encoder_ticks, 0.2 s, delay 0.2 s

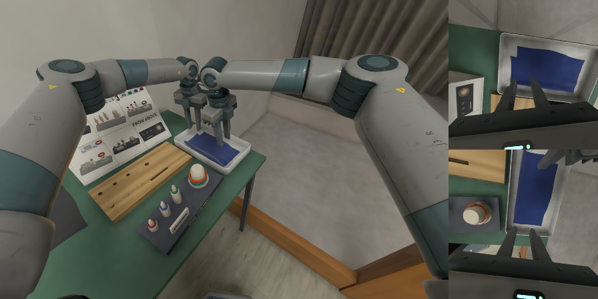R joints 101 3 -98 79 95 -87 17, 643 74 145, 12 -7 -99, 85 -51 14, 34. L joints 100 25 -108 63 -76 81 -158, 763 226 106, 1 1 -100, -24 -97 -1, 35. Torso joints 686. Base. Head 7 43. Camera 137 12 567, 73 9 -68, 12 -99 0
3198,2078,928,2952,3123,1063,2241,34,3182,2332,816,2767,1178,2973,247,35,686,0,0,2048,2125,2536

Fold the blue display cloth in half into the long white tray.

3199,2079,929,2954,3123,1063,2242,34,3181,2331,818,2763,1181,2974,244,35,686,52,-6,1999,2124,2536
